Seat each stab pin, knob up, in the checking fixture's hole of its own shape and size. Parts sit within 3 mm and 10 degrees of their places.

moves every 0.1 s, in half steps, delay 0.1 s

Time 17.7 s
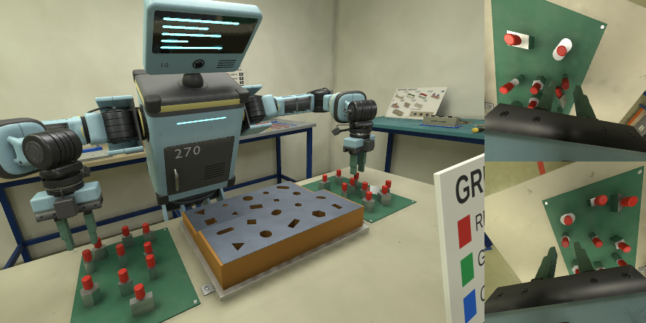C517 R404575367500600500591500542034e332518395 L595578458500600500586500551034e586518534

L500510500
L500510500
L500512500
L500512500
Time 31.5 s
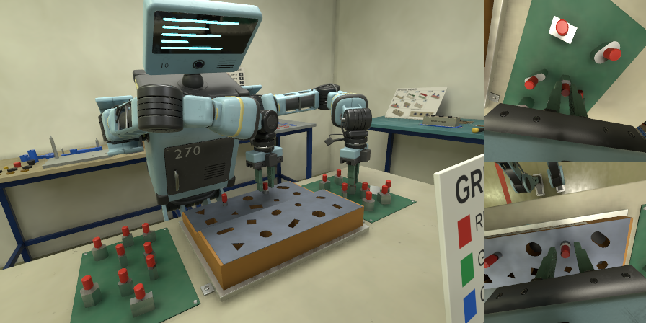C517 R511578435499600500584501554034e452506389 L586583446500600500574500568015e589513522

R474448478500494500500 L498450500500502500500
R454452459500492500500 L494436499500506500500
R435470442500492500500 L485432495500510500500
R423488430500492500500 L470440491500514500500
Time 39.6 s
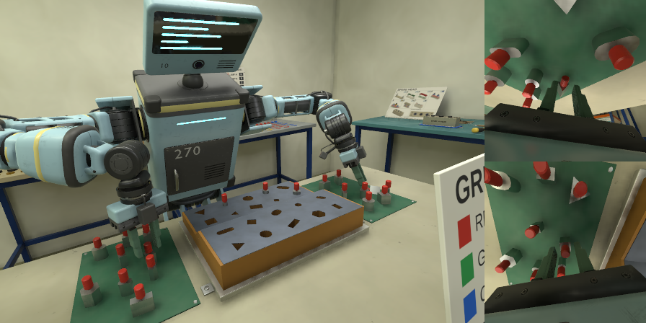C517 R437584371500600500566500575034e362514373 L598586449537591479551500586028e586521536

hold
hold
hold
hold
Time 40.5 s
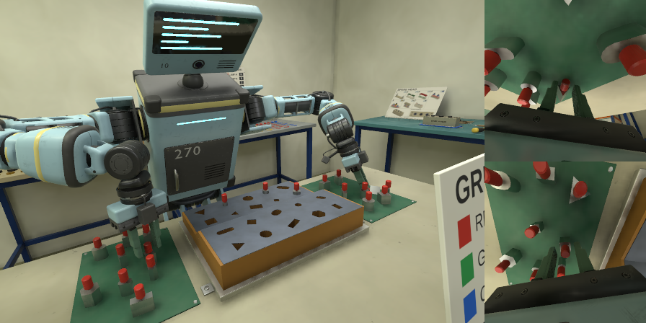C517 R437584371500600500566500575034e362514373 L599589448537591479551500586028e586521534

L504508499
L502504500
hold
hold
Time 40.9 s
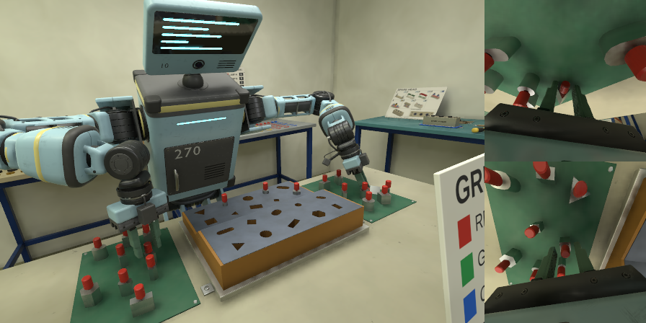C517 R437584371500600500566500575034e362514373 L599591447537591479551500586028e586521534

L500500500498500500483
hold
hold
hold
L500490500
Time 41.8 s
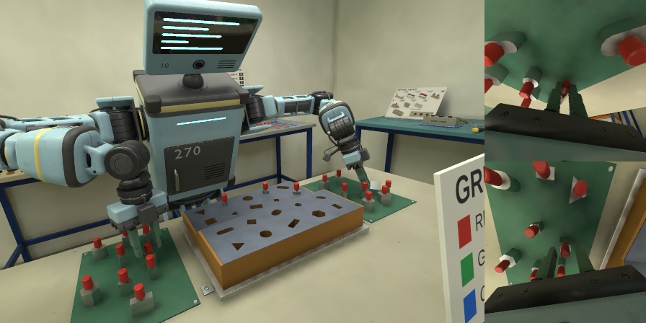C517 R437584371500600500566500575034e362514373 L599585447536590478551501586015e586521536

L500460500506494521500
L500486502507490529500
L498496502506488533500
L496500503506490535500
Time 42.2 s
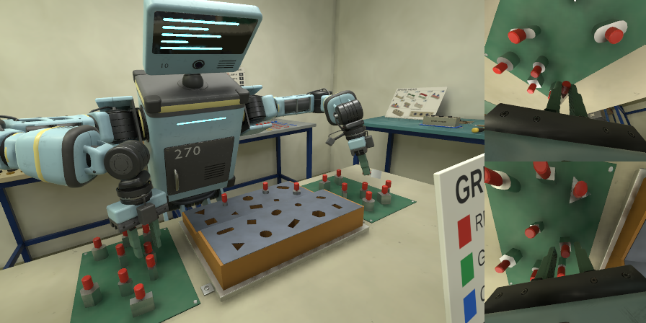C517 R437584371500600500566500575034e362514373 L599576448524596483546504589015e586519535

L496500503506490535500
L498500502508490533500
L498500502508488533500
L496498503508488535500
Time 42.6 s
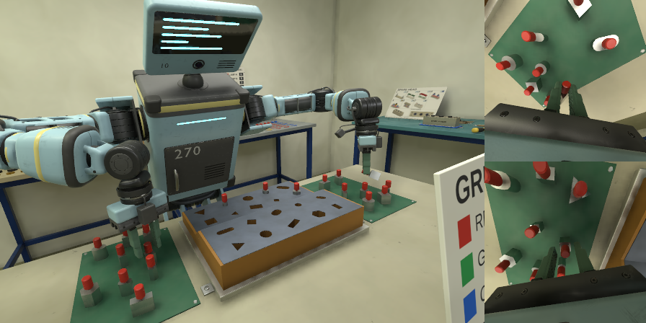C517 R437584371500600500566500575034e362514373 L599576448500599489537510592015e587517531

L496498503506490535500
L498498500506490535500e508492474
L498498502508490535500
L498496500508488535500
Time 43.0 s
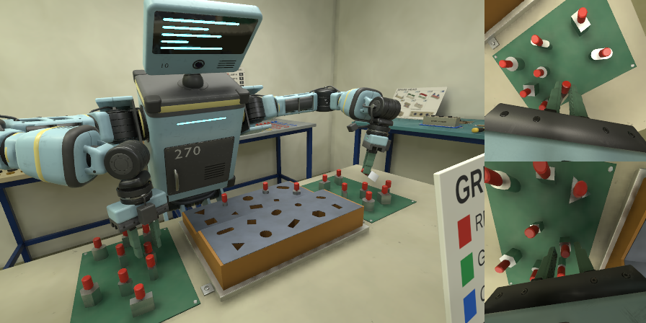C517 R437584371500600500566500575034e362514373 L598576449474596494526513596015e588516526

L498496502508488533500
L498494502506490535500
L498494500506490535500
L500494500508490535500
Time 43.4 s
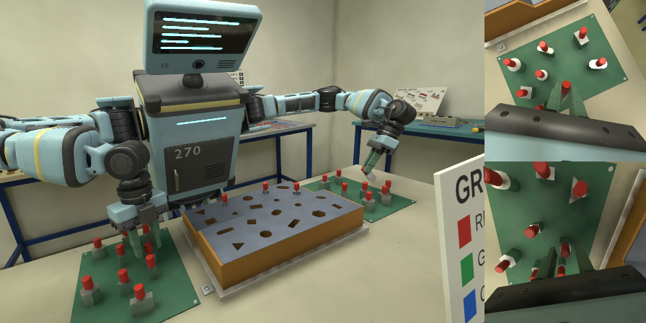C517 R437584371500600500566500575034e362514373 L598575449450587496515513598015e590516519

L500494500508490535500
L500494500508488533500e504506463
L500494500508488533500
L500492500506490535500
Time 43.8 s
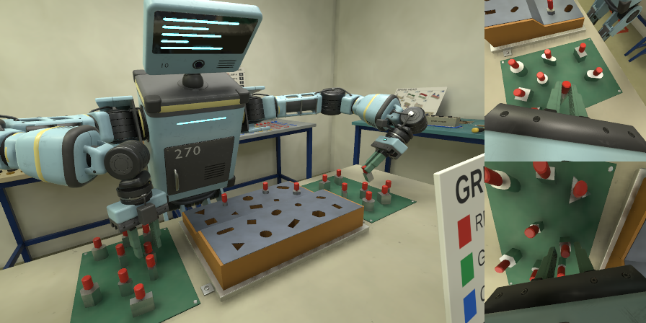C517 R437584371500600500566500575034e362514373 L598574449430571496503509600015e590518512

L500494500506490535500
L502498500508490533500
L502512500507490527500
L500526500504494522500
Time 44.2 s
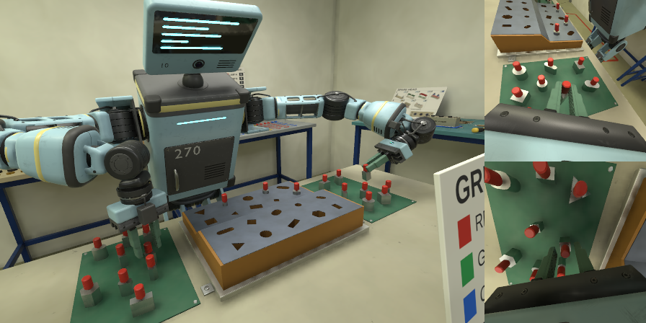C517 R437584371500600500566500575034e362514373 L598572449414551493494503600015e590522503

L500538500502498512500
L500536498
L500518500
hold
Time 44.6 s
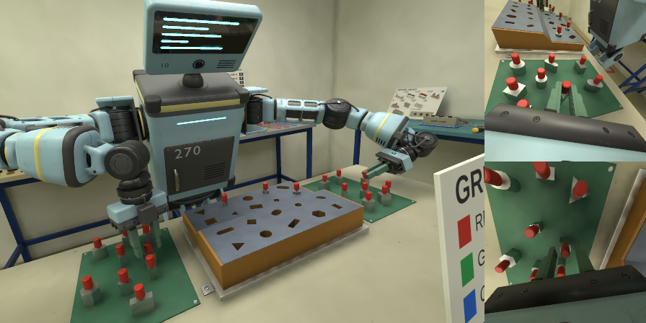C517 R437584371500600500566500575034e362514373 L598579449410542492491500600015e589529497

hold
L500500500
L500502500
L500506500
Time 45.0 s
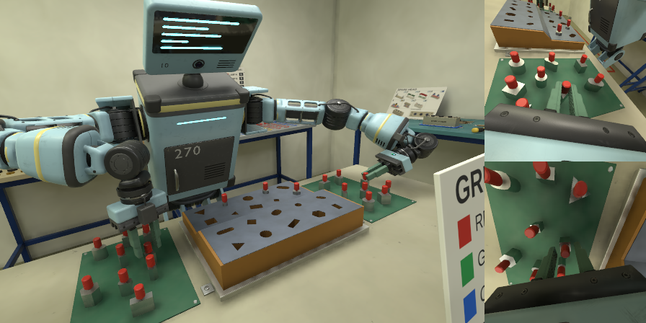C517 R437584371500600500566500575034e362514373 L598580449410542492491500600015e589530497

L500510500
L500512500
L500510500
L500506500
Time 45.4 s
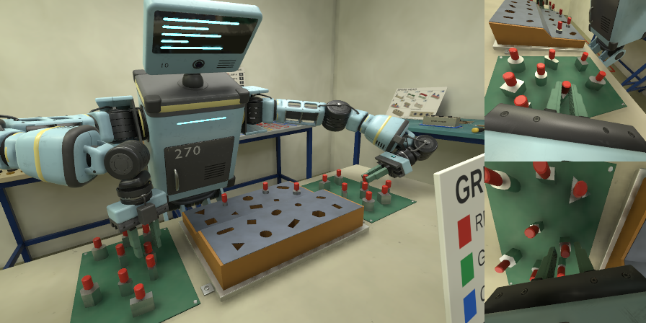C517 R437584371500600500566500575034e362514373 L598582449410542492491500600015e589531496

hold
hold
L500502500500498500519
hold
hold
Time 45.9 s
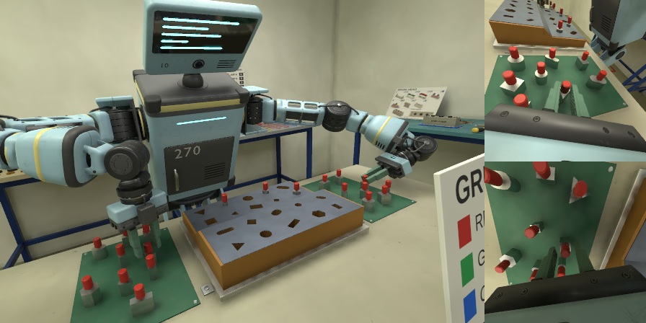C517 R437584371500600500566500575034e362514373 L598583449410542491490500599026e589531496

hold
L502490500
L506472499
L506456501499502496500
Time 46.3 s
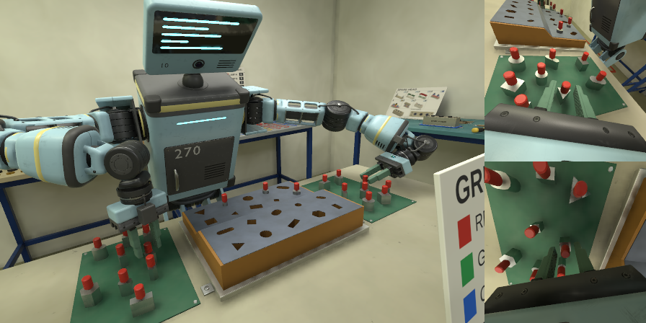C517 R437584371500600500566500575034e362514373 L598581449410542491490500599034e589531496

L506450501500504490500e504456522
L504458501499504482500
L500478500499506472500
L498496502498508466500
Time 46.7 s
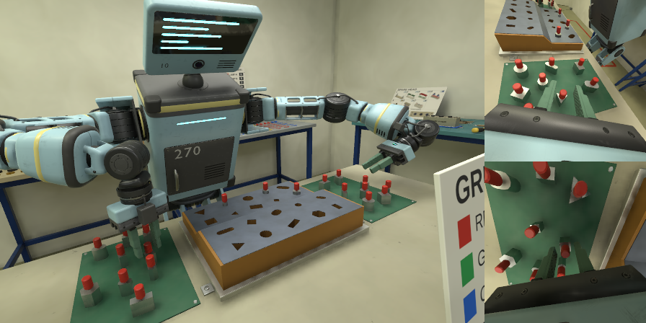C517 R437584371500600500566500575034e362514373 L600572449414551493492502600034e590523500

L498500500498510464500
L498500500498508464500
L498500500498508464500
L498500500498508464500
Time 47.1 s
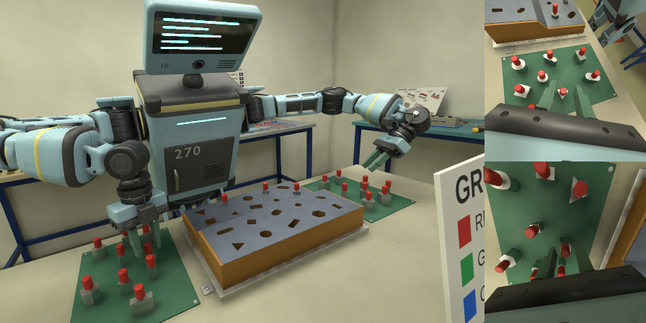C517 R437584371500600500566500575034e362514373 L599572449431572497500504600034e590517510

L498498500500508464500
L498498500500508465500
L500498500498508466500
L500498500498510464500e495490527
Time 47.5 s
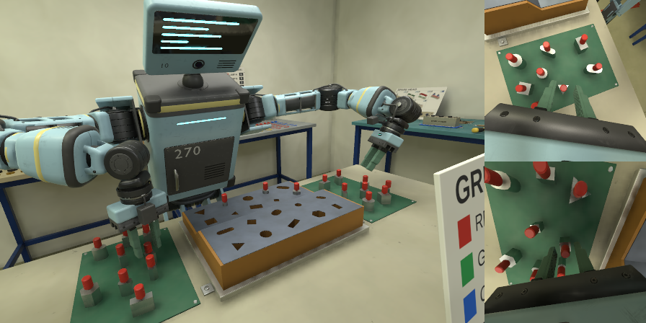C517 R437584371500600500566500575034e362514373 L599572449452588500508504600034e590514517

L500496500500510464500
L500496500500508464500
L502496500498508464500
L502496500498508466500
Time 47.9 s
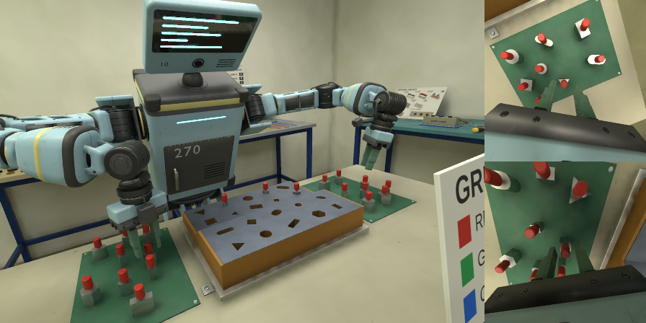C517 R437584371500600500566500575034e362514373 L599571449478598501515503599034e589513523

L502504500499508470500
L500516498498506476500
L500528500500504486500
L500530502501502494500
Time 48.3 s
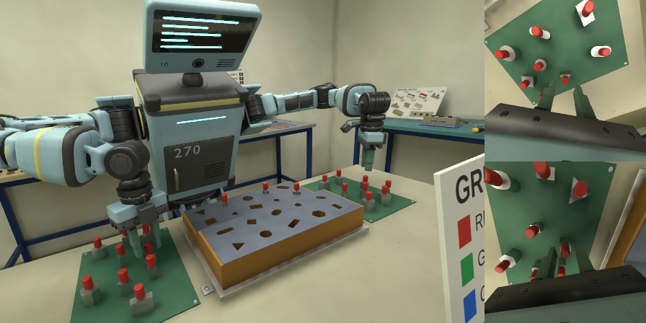C517 R437584371500600500566500575034e362514373 L599573449499600500521501598034e588513526

L500518500500500498500
hold
hold
hold
hold
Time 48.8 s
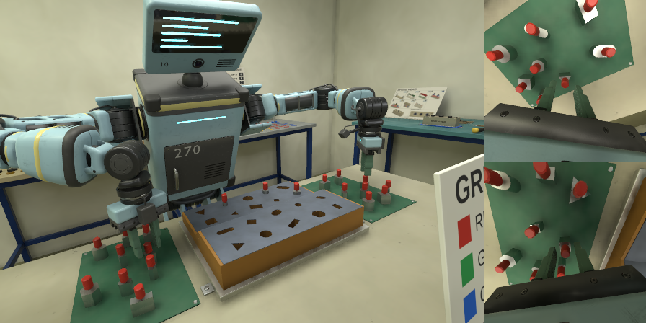C517 R437584371500600500566500575034e362514373 L599576449500600500521500598034e588514526

R500500500500500500477
hold
hold
hold
hold
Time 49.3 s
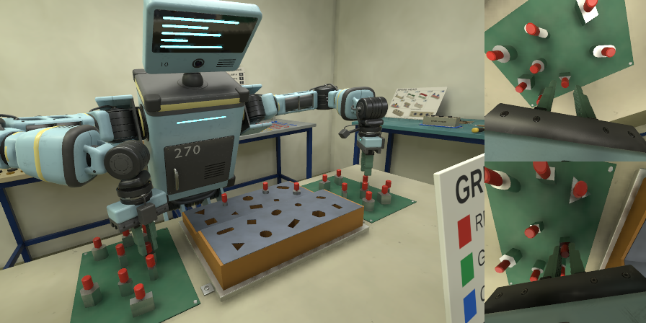C517 R437584371500600500566500575015e362514373 L599576449500600500521500598034e588514526

hold
R500490500
R500468500
R506440501500506500500
R515414503500518500500
R538410507500528500500
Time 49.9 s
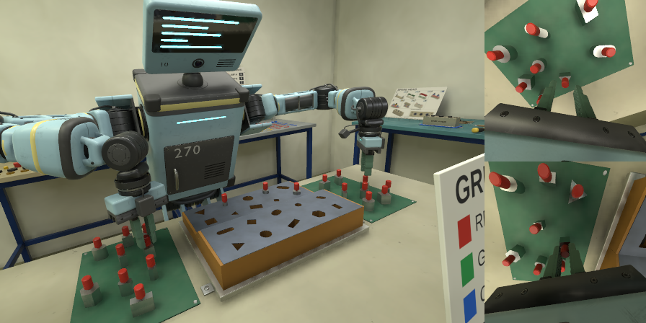C517 R438577371500600500567500574015e361511374 L599576449500600500521500598034e588514526

R570428514502532500500
R595456518502532502500e597464477
R607478520500532500500e608470481 Le500496500
R609492521500532500500e611478486
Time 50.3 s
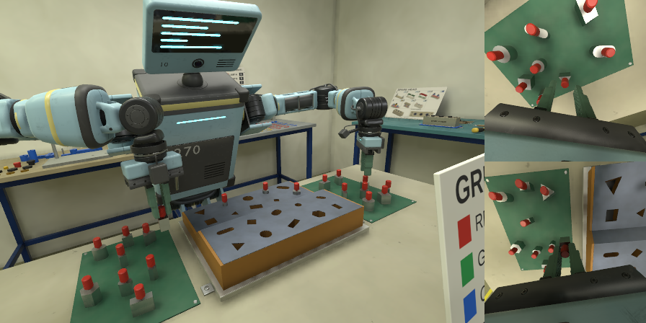C517 R451562373500600500582500557015e375503370 L599576449500600500521500598034e588515526

R611494521500532498500e610486493
R609500521500532500500e612492500 Le498498500
R611498521500532498500e611490509
R605504520500530498500
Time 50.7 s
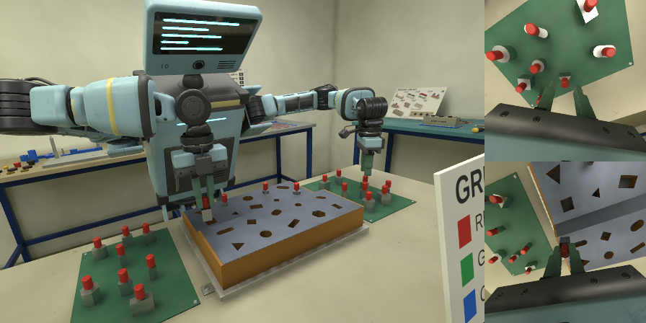C517 R475560378499600500594501535015e399500369 L599576449500600500521500598034e588514526

R590510516500530500500
R571514512500526500500
R544520506500516498500
R519518503500508498500
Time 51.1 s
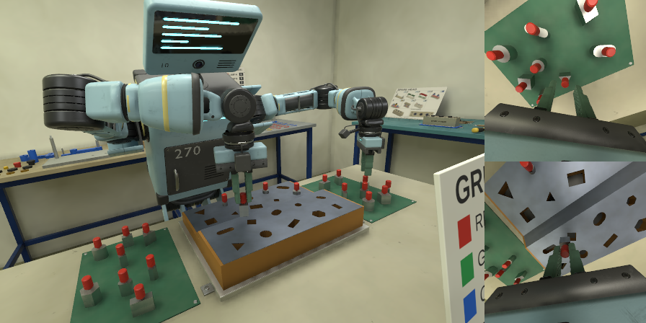C517 R495562381499600500599501514015e419500372 L599576449500600500521500598034e588514526

R506508501
hold
hold
hold
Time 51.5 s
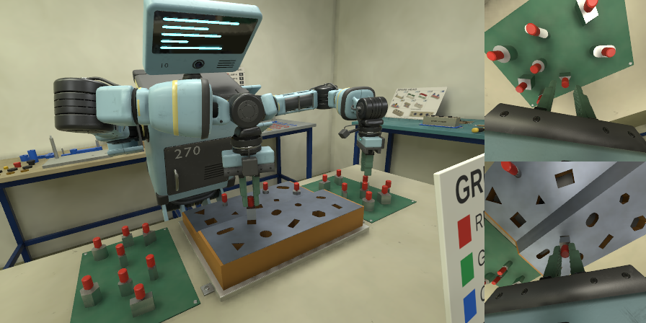C517 R498564382500600500599500510015e422501372 L599576449500600500521500598034e588514526

hold
R498502498 L502502500
R498504498500498500500 L502506500
R498508498 L502508500
R498510498 L502510500
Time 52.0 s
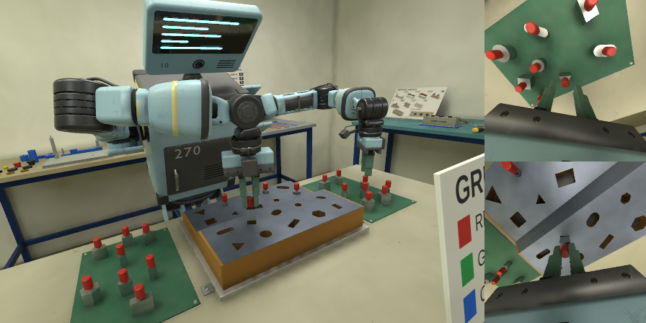C517 R497565381500600500599500511015e421502372 L599576449500600500521500598034e588514526

R500510498 L500510500
R500510500 L500510500
R500510500 L500512500
R500512500 L500512502
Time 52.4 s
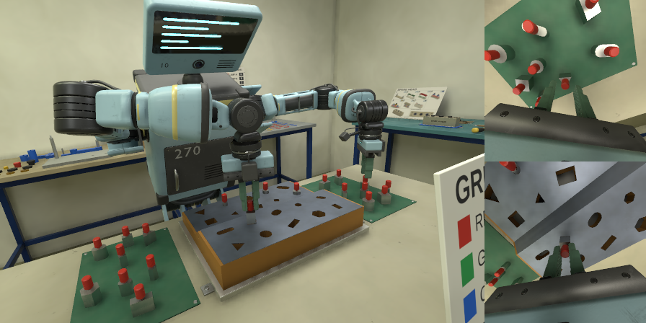C517 R497567381500600500599500511015e421503372 L599578449500600500521500598034e588514526

R500512500 L500510500
R500510500 L500510500
R500510500 L500510500
R500512500 L500510500
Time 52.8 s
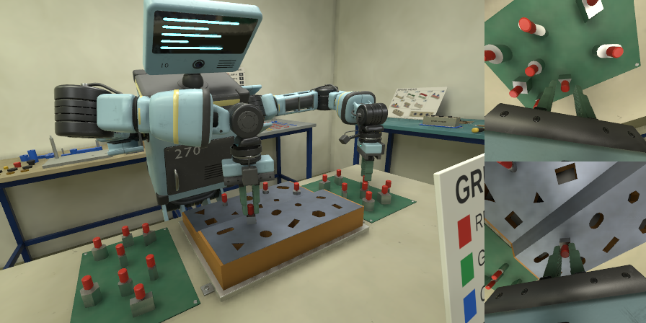C517 R497570381500600500599500511015e422504372 L599581449500600500521500598034e588515525

R500512500 L500510500
R500510500 L500510500
L500508500
hold
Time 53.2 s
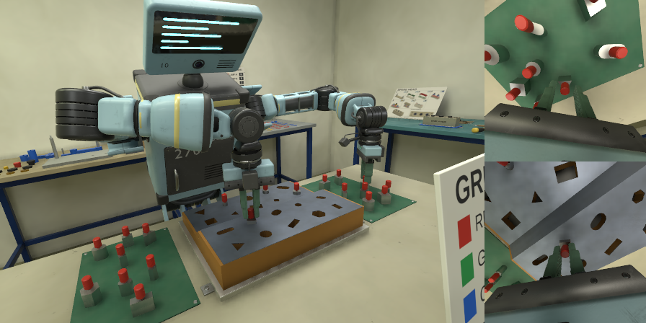C517 R497572381500600500599500511015e422505371 L599583449500600500521500598034e589515525

hold
hold
R500500500
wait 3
R500500500500500500519 L500498500500500500477
hold
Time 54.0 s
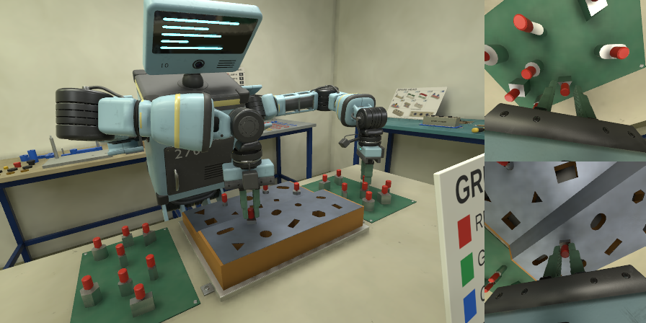C517 R497572381500600500599500511015e422505372 L599584449500600500521500598034e589515525

L500500500
hold
R500498500 L500492500
R500492500500496500500 L500472500
